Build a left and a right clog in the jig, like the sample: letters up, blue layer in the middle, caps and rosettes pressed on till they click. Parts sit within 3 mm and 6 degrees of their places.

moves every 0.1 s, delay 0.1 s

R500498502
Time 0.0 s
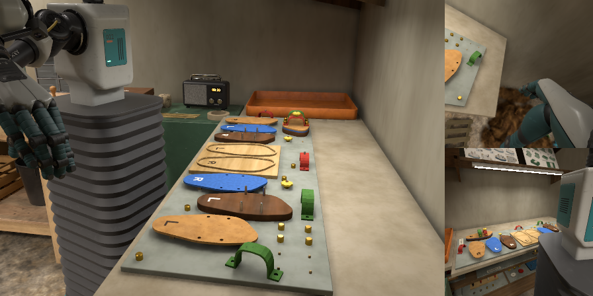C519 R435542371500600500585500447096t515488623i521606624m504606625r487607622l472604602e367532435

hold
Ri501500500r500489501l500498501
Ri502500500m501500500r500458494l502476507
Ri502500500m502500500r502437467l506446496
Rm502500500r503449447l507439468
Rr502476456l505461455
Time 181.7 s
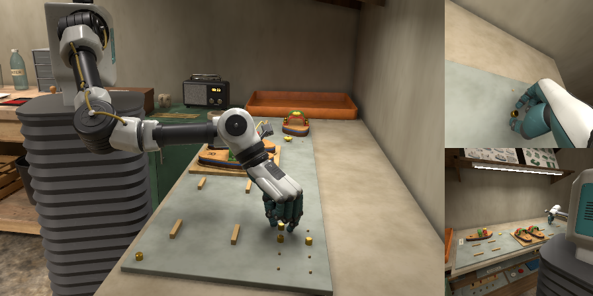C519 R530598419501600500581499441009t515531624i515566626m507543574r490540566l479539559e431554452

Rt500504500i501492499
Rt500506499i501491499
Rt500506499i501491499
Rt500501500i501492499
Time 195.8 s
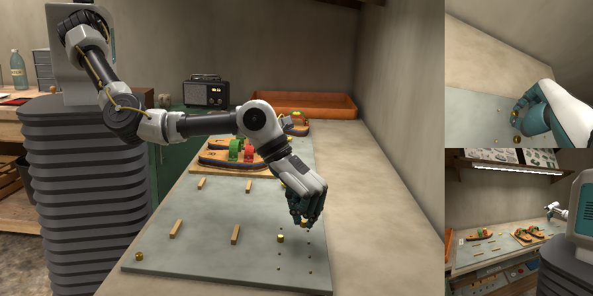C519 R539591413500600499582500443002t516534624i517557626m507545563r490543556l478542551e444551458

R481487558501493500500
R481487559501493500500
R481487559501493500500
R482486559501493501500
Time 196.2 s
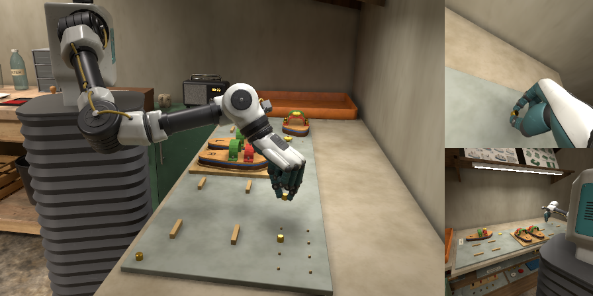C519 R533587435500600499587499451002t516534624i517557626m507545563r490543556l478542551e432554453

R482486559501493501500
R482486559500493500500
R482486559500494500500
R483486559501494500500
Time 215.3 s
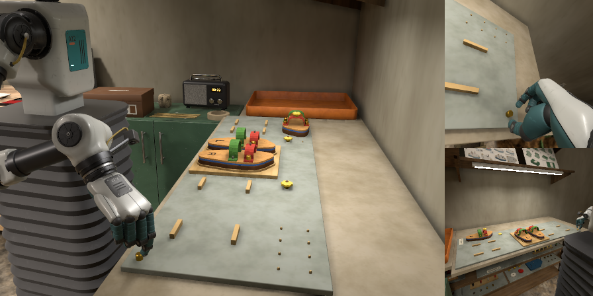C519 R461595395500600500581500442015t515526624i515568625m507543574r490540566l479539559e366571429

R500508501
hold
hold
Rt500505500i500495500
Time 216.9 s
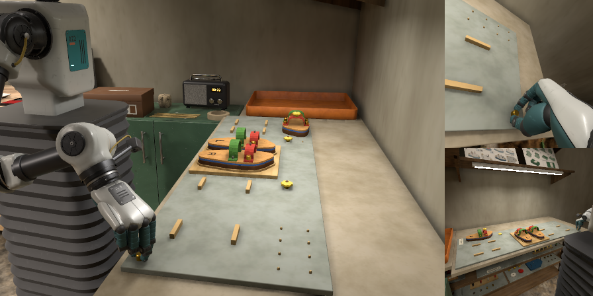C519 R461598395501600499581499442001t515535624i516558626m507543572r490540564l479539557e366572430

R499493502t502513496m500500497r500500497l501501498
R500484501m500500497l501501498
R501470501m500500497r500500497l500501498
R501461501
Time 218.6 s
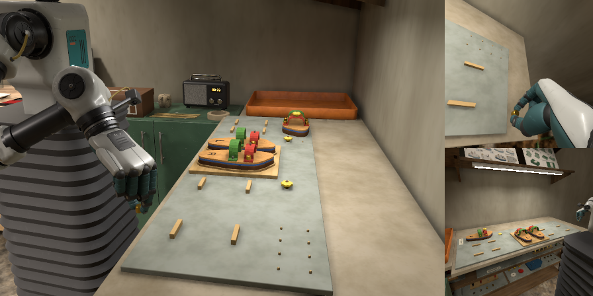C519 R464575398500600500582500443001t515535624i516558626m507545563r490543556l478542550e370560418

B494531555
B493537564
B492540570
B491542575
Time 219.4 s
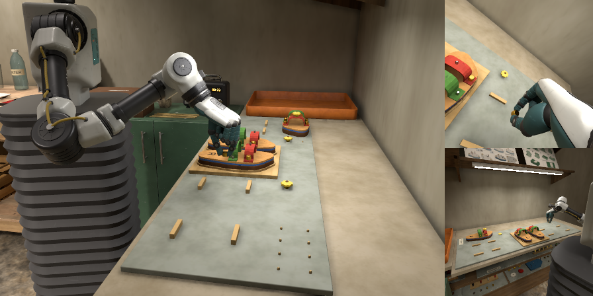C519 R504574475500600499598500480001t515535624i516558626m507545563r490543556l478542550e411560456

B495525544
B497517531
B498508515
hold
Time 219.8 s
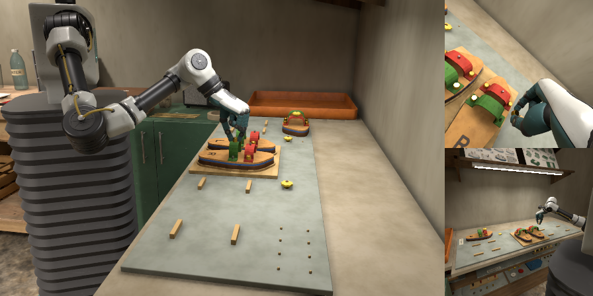C519 R509574495500600499599500490001t515535624i516558626m507545563r490543556l478542550e417560466

hold
hold
hold
R499497504500500500500
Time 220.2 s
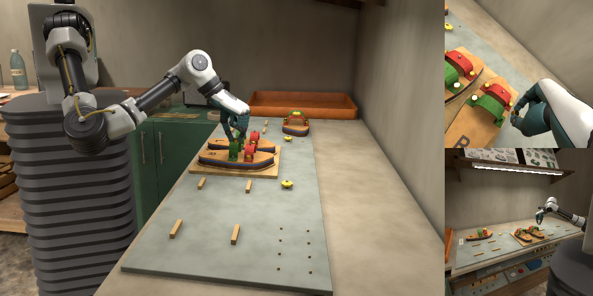C519 R509574494500600500599500490001t515535624i516558626m507545563r490543556l478542550e418560467

hold
hold
hold
R496501500500505500500
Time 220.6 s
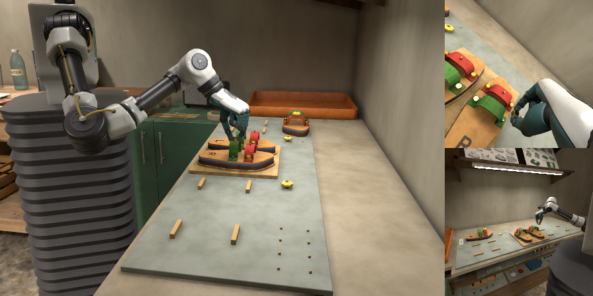C519 R509574495500600500599500490001t515535624i516558626m507545563r490543556l478542550e418560467

R493504499500509500500
R494508500500508500500
R497510501
R499508502
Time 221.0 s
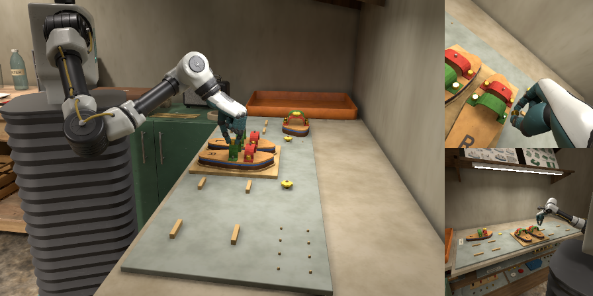C519 R507577494500600500598500481001t515535624i516558626m507545563r490543556l478542550e416563469

hold
hold
hold
R500506502
R501513503
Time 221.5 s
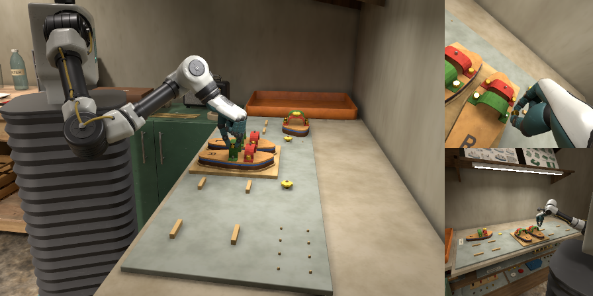C519 R507578494500600500598500481001t515535624i516558626m507545563r490543556l478542550e415564470

R500516503
R500513503t503513496
R500511502
R500509501
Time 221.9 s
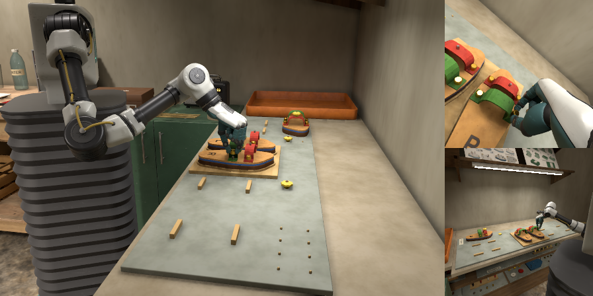C519 R507584495500600500598500481001t515535624i516558626m507545563r490543556l478542550e414568474

hold
R499500501
hold
hold
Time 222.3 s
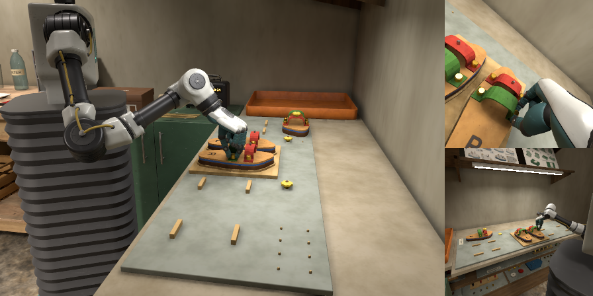C519 R507587495500600500598500481001t516535624i516558626m507545563r490543556l478542550e413569475

hold
R500499501t501507498i501493498
Rt500499500i500499500
Rt500498500i500502500
R499497501t500496500i499504500
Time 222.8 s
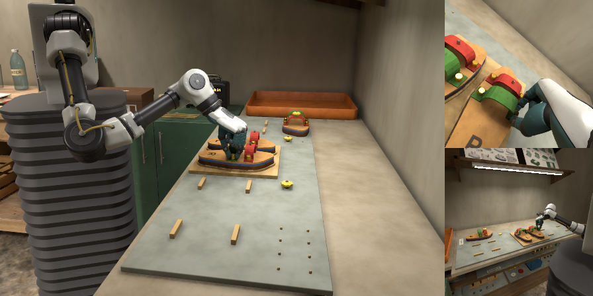C519 R508587495500600500598500481003t516534624i516559626m507545563r490543556l478542550e413569475

R499492501t500491500i499510499m500500502r500499502l500499501
R499485501m500500504r500496504l500498505
R500482501t499496500i500505499m500499504r500499505l500499504
R500483501i500501500m499499507r500499503l501498504
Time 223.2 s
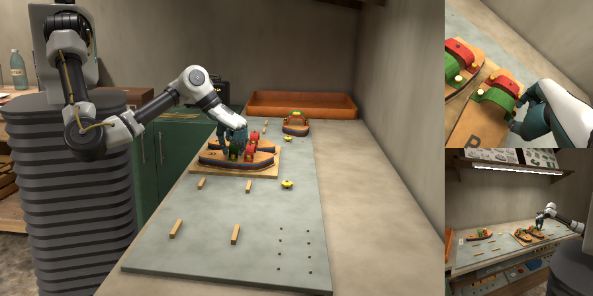C519 R507583495500600500598500481016t516525624i515568625m507544566r490541559l478540554e414567474

R500489502m499500504r500501504l501499504
Rm500501504l501499504
R499498502m500500502r500501503
Rm500500502r500500502
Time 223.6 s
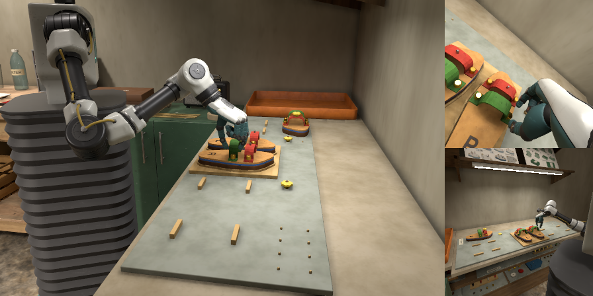C519 R507580495500600500598500481015t515526624i515568625m506544571r490542564l479539558e415567473

Rm500500502l500500501
R501494500t500493500i500506500m500500502r500499501
R503487498r500499501
R511487492500497500500m500500501
R524497482500492500500
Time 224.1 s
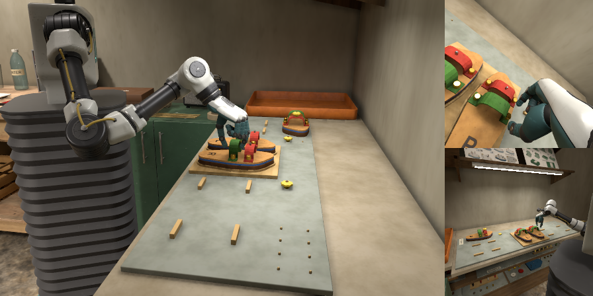C519 R508579495500600500598500481022t515521624i515572626m506544574r490541565l479539559e416565472

R535510474500488500500r500500501
R541516469500487500500
R542517468500487499500
R542517468500487499500
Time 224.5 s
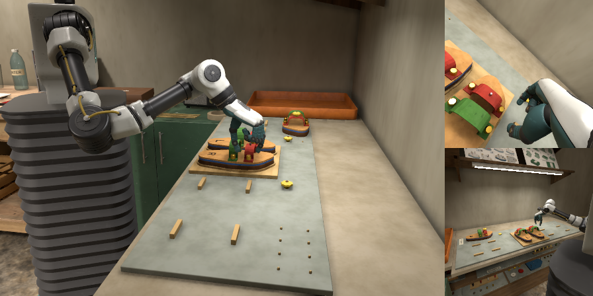C519 R519581485499600500600501494025t515519624i515574626m506544574r490540566l479539559e422560468

R540517469500487499500
R539517470499487499500
R533514475499489499500
R524511483499492499500
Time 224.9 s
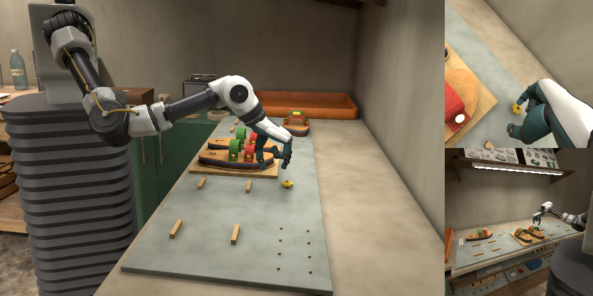C519 R535588472499600500599501512025t515519624i515574626m506544574r490541566l479539559e434557474

R513507490500495499500
R505503496
hold
hold
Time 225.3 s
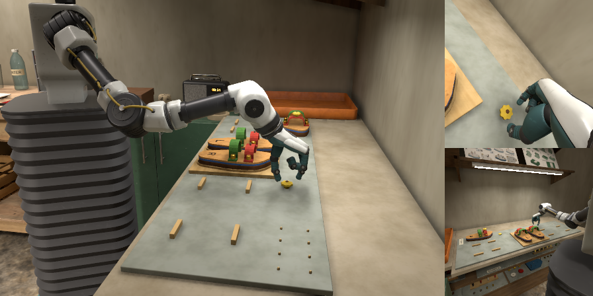C519 R542592467499600500598500520025t515519624i515574626m506544574r490541566l479539559e442554479

hold
R498500504499505500500
R498502506499511500500
R497503508500515499500
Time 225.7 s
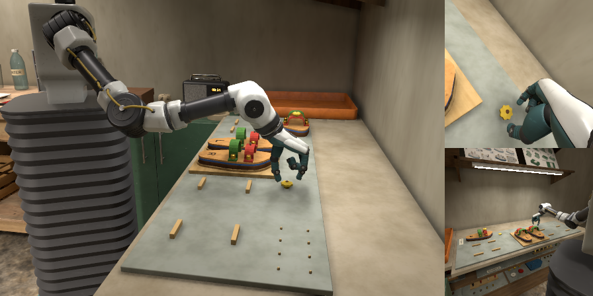C519 R542592467500600500598500518025t515519624i515574626m506544574r490541566l479539559e441554479

R497504508500516499500
R497508506500511500500
R498512504500506500500
R499509501
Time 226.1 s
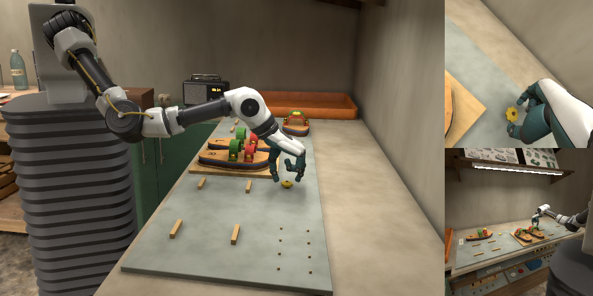C519 R542595470500600500600500498025t515519624i515574626m506544574r490541566l479539559e439559483

R499504501500501500500
hold
hold
hold
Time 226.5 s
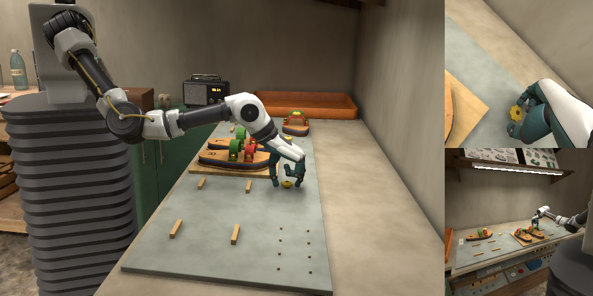C519 R542598470500600500600500497025t515519624i515574626m506544574r490541566l479539559e439560483

R499497501
hold
R499496501
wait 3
Rt500505500i500495500
hold
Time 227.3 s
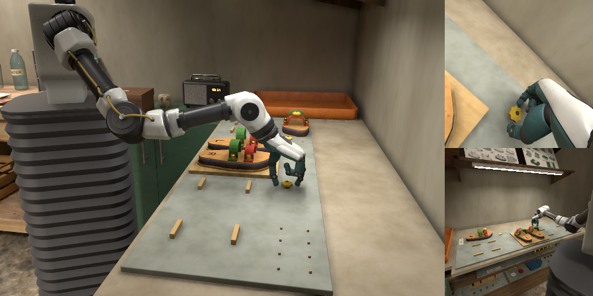C519 R542597470500600500600500497025t515519624i515574626m506544574r490541566l479539559e439560483

Rt500505500i500494500
Rt500504500i500494500
Rt500504500i500494500
Rt500502499i500497499
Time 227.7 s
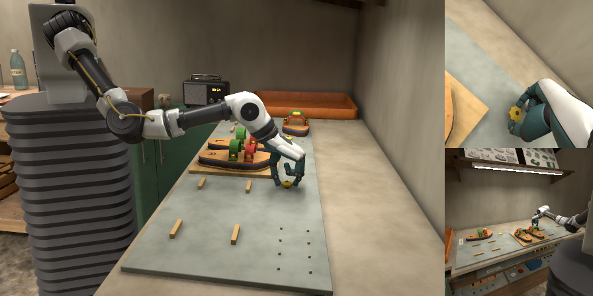C519 R542597470500600500600500497017t515524624i515568626m506544574r490541566l479539559e439560483

Rt501506499i501494498m500500499r500500498l500500499
Rt501511498i502490497m500500497r500500497l501500497
Rt501511497i502490497
R498493501t501512497i501489497m500500497r500500497l501501497
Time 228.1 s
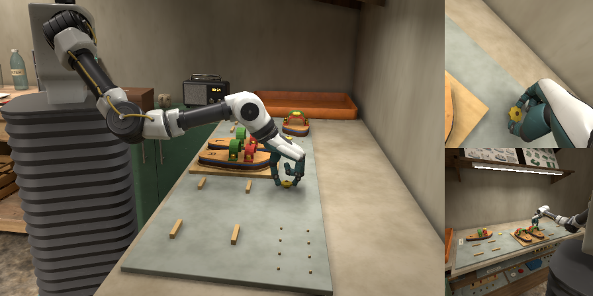C519 R542597470500600500600500497016t515525624i515567625m506544573r490541565l479539558e439560483

R498487501m500500497r500500497l501500497
R499483500m500500497
R499484500m500500497r500500497l500500498
R499489501
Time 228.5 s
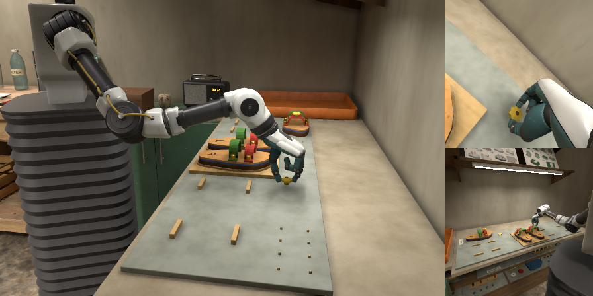C519 R542594470500600500600500497014t515526624i515566625m507544569r491540561l480539555e439559482

Rm500500497r499500497l500501498
hold
Rm500500497r500501498
Rm500501497l500501499
